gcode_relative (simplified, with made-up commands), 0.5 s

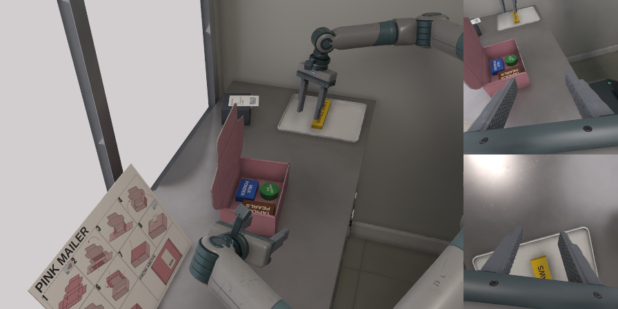R 591 -459 120, 9 17 -98, 93 -38 2, 60. L 530 231 246, -12 -86 -49, -99 14 0, 80. Base. Camera 304 962 1051, 30 -73 -61, -93 -35 -4

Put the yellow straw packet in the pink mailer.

T1 G91 G1 X-13.9 Y-124.6 Z-24.2 A-1.7 B2.2 C17.5 S60.4
T2 G91 G1 X0.1 Y-0.3 Z0.0
